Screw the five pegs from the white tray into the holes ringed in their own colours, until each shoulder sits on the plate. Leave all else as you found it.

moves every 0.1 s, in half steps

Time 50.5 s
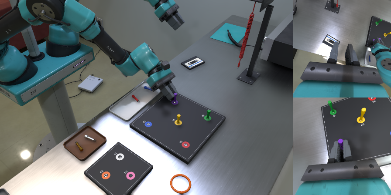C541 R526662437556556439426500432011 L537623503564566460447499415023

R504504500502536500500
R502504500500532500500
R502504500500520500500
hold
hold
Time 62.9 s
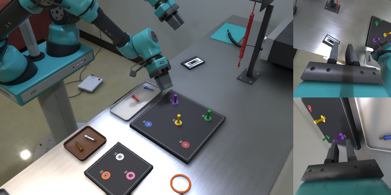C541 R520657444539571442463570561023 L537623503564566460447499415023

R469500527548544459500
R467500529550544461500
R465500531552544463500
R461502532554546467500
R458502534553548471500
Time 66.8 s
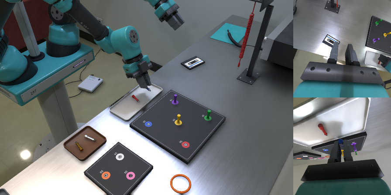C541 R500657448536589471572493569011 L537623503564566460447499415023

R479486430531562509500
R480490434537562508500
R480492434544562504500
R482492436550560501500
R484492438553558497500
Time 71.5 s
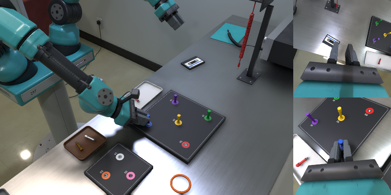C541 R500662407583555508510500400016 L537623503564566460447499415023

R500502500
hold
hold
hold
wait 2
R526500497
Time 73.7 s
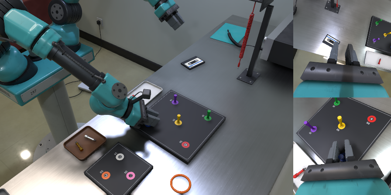C541 R511662407583555509510500401017 L537623503564566460447499415023

R531500509
R503498514 L500500500
R475500510
R456500502
R444500498
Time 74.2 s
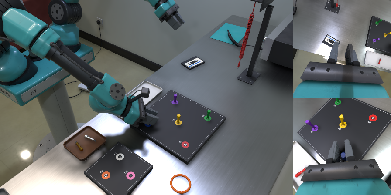C541 R507662409583555508510500400017 L537623503564566460447499415023

R448500497
R471500491
R500500484
R527500489
R546500499
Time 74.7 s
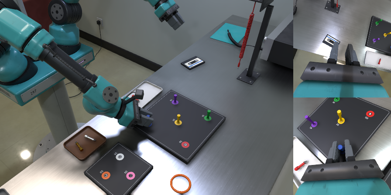C541 R505662407583555509510500401017 L537623503564566460447499415023

R556500500
R552500501
R531500509
R505500515
R475500512
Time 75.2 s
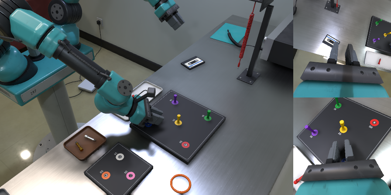C541 R512662409583555508510500400018 L537623503564566460447499415023

R456500502
R446498499
R448500497
R469500489
R498500484
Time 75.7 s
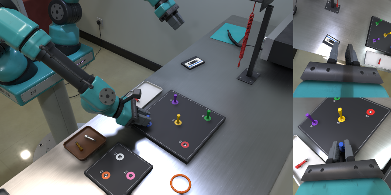C541 R502662407583555508510500400017 L537623503564566460447499415023

R527500491
R544500498
R554500499
R552500501
R531500509
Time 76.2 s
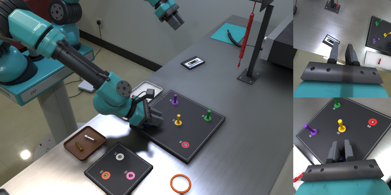C541 R513662408583555509510500401017 L537623503564566460447499415023

R503500514
R475498510
R458500502
R448500499
R448500497
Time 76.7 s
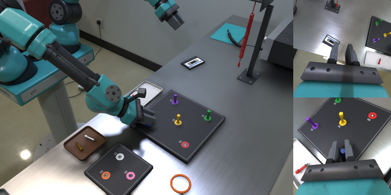C541 R506662409583555508510500400017 L537623503564566460447499415023

R471498491
R498500484
R525500488
R542500498
R552502501
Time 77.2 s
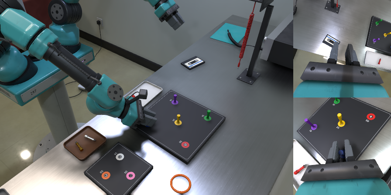C541 R508662407583555509510500401017 L537623503564566460447499415023

R548500503
R527500509
R503500512
R477500510
R460498502
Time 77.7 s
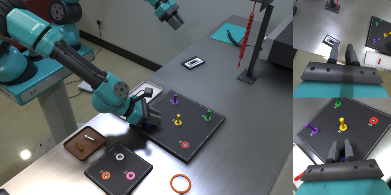C541 R509662409583555508510500400017 L537623503564566460447499415023

R450498499
R452500497
R473500491
R499500486
R525500490
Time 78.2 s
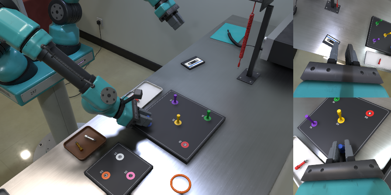C541 R503662407583555508510500400017 L537623503564566460447499415023

R538500500
R546500501
R546500501
R527500507
R503500512
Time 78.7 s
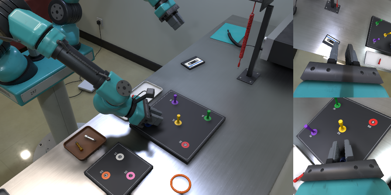C541 R512662408583555508510500401017 L537623503564566460447499415023

R479500508
R462500500
R454500497
R452500497
R470500495
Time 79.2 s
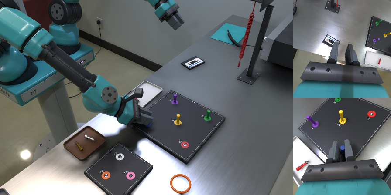C541 R502662408583555508510500400017 L537623503564566460447499415023

R489502491
hold
hold
hold
R502500500500500500483
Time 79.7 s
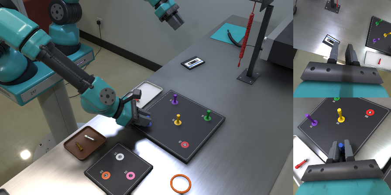C541 R502662407583555508510500400015 L537623503564566460447499415023

R504500502
R504500500
R504500500500502500500
R504500500500510500500
R504500500500520500500
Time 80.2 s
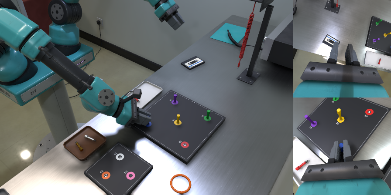C541 R502662407584555504505500400011 L537623503564566460447499415023

R504500500500522500512
R502500498500514500500
hold
hold
hold
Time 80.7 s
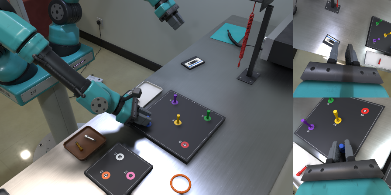C541 R502662407584555497497500400022 L537623503564566460447499415023

R502500500
L500500500
hold
hold
R500486500500500498500
R500472502496498498500 L500500500
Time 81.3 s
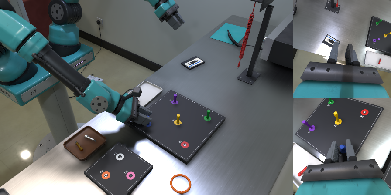C541 R503660407584554497496500400023 L537623503564566460447499415023

R497462510488486497500
R496460522482472496500
R495468530476462498500
R493480533472456501500
R490490535471454507500
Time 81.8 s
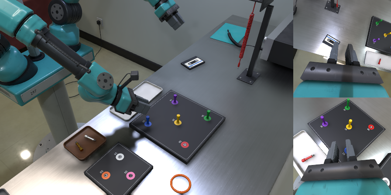C541 R501652414583554512527479406023 L537623503564566460447499415023

R490492537471452511500
R490496535469452513500
R488500535466450515500
R486502535466452519500
R486502535464452523500
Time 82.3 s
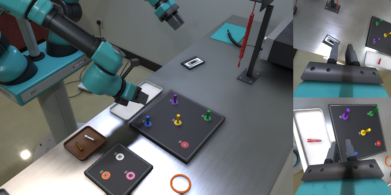C541 R497651424565571528568462438023 L537623503564566460447499415023

R486502535459452524500
R487504533457454526500
R485504533453454526500
R485506531451456525500
R485506531449456525500
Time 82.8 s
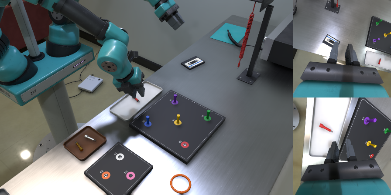C541 R493652432536592515593466489023 L537623503564566460447499415023

R487506529447456523500
R487506529448458519500
R489506527448458515500
R489506527449458511500
R493508527449458505500
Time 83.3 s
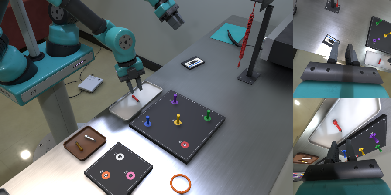C541 R490654440523595479591487539023 L537623503564566460447499415023

R493512525454460501500
R496518524464464500500
R496524518478476502500
R499530510490488501500
R500520502
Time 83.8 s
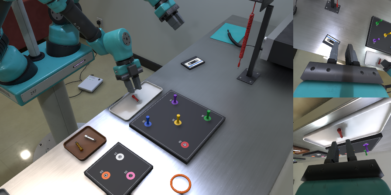C541 R489660444528588462580500560023 L537623503564566460447499415023

R500506500500498500500
hold
R500500500
hold
R500508498
R500516496
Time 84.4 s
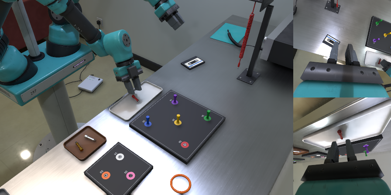C541 R489661444529588463580500561023 L537623503564566460447499415023

R502522496
R502526496
R500526498
R500522500
R500514500
